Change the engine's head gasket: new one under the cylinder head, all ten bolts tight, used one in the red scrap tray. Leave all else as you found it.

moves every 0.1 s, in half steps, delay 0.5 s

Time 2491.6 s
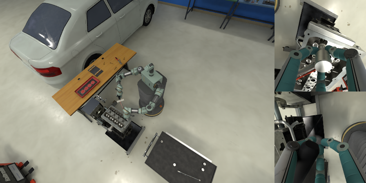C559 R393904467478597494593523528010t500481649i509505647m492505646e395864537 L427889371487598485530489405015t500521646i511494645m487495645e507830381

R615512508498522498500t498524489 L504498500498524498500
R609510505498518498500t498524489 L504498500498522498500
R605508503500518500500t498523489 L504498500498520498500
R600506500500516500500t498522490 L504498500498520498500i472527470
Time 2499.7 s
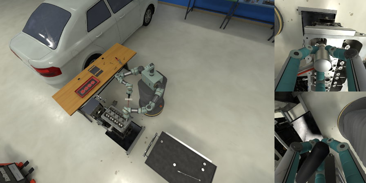C559 R430903473481598497598518497004t500490646i509505647m491505646e394852526 L427887371489598485498485401015t500521646i512495645m488494645e504831383

R506494497t499503499m500497500 L508502495
R508496497t499503499 L510502497t501465477i470524470m527523475
R506496501t499503498 L508502499
R506496503t499502498 L506502503
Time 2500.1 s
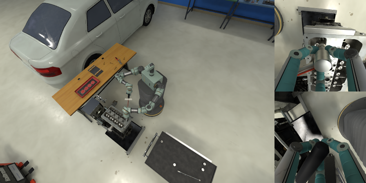C559 R429903473481598497598518496005t500490646i509505647m491505646e394852527 L427887371490598485498485401015t500521645i512495645m488494645e504831383

R501496506t499502498 L504502504
R499496506t499502499 L501502506
R496496504t499502499 L496502504
R496494502t499502499m501496499 L496502502
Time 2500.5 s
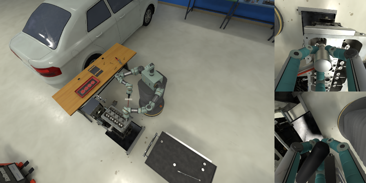C559 R430903473482598497598518496005t500490647i509505647m491506647e394851526 L427887371490598485498485401015t500521645i512495645m488494645e504832383

R500496500t499502499 L500504500
R502498498t499503499m501496498 L504506498
R504502498t499503499 L504510498
R502504498t499503499 L502512498
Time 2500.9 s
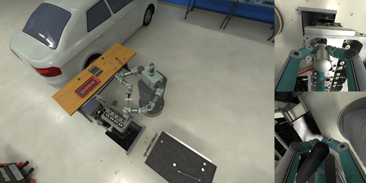C559 R429903473481598497598518497005t500490646i509505647m490505647e394851527 L427887371489598485498485401015t500521646i512495645m488494645e504831383

R502502498t499503499 L502512498
Rt499503499
Rt499503499
Rt499503499m500497500
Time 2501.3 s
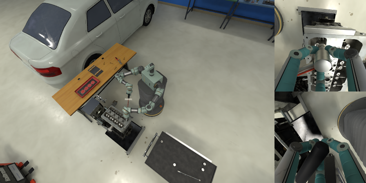C559 R429904473482598497598518496005t500490646i509505647m491505646e394852527 L427887371489598485498485401015t500521645i512495645m488494645e504832383

Rt499503499
R502492500t499503499 L504510498
R502482502t499503499 L504500498
R504474504t499503499 L506490499
R504468504t499503498 L506482501
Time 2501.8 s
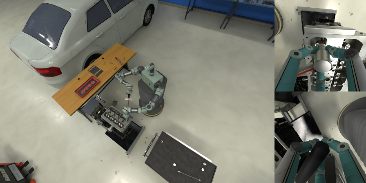C559 R429905473482598497598518496004t500490647i509505647m491505646e394853526 L427887372489598485498484401015t500521645i512495645m488494645e504832383

R505472506t499503498 L506476503
R505478506t499502498 L507476505
Rt499502498 L505482506
Rt499502499
Rt499502499
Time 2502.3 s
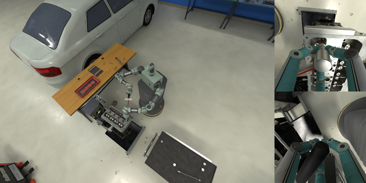C559 R429902473481598497598518496005t500490647i509505647m491505647e394851526 L427887371490598485498485401015t500521646i512495645m488494645e504832383

Rt499502499
Rt499503499 L502494502
Rt499503499
Rt499503499 L502492504
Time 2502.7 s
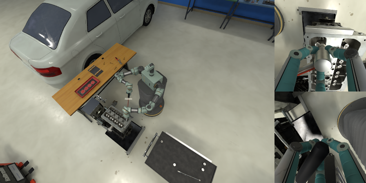C559 R430900474481598497598518497005t500490646i509505647m491505647e394847526 L428884372490598486498485401015t500521646i512495645m488494645e505830383

Rt499503499
Rt499503499
Rt499503499
Rt499503499
Rt499503499m501496498
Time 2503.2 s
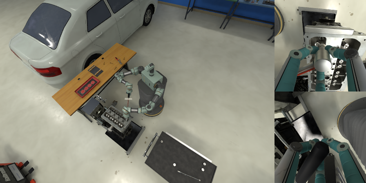C559 R430900473482598497598518496005t500490646i509505647m491505647e394847526 L427884371490598486498485401015t500521646i512495645m488494645e504830383

Rt499503499 Lt501465477i469523470m526524475
Rt499503499 L502496502
R502496500500500498500t499503499m501496499 L502500500500500498500
R502500500t499503499 L502504500
R502504500t499503499 L502506500
R502504500t499503498 L502504502500498500500
R502504500t499503498 L502504502
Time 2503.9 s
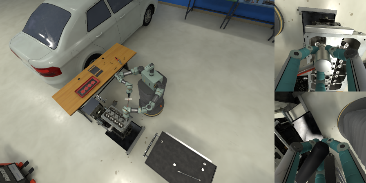C559 R430900473481598497598518497004t500490647i509505647m491505646e394847526 L427884372490598486498485401015t500521646i512495645m488494645e504830383

R502504500t499502498 L502502502
R502506502t499502499 L502506502
R502506500t499502499 L502506500
R502508500t499503499m501497500e502522500 L502508500
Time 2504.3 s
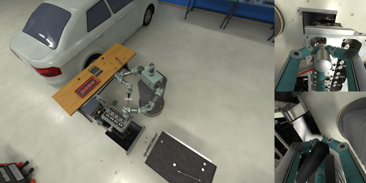C559 R429901473482598498598518497004t500490647i509505647m491505646e394848527 L427886371491599486497485401015t500521646i512495645m488494645e504831383

R502504500t499503499e502520500 L502504500
Rt499503499
Rt499503499
Rt499503499
